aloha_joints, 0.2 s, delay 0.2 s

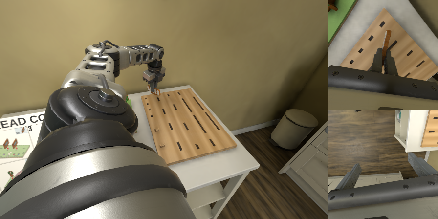R joints 115 5 -89 81 114 -97 77, 401 46 347, 0 0 -100, 0 100 0, 110. L joints 57 83 -68 51 84 -74 -101, 327 721 106, -1 18 -98, 94 33 5, 7. Torso joints 405. Base. Head 64 39. Camera 78 77 519, 34 70 -63, 90 -44 0
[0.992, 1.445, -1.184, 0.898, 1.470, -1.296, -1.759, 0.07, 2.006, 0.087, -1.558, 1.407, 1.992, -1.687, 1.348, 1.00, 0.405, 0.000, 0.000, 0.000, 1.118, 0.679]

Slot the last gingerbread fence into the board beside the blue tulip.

[0.948, 1.502, -1.182, 0.964, 1.544, -1.313, -1.453, 0.00, 2.006, 0.088, -1.558, 1.408, 1.992, -1.687, 1.349, 1.00, 0.405, 0.000, 0.000, 0.000, 1.118, 0.679]
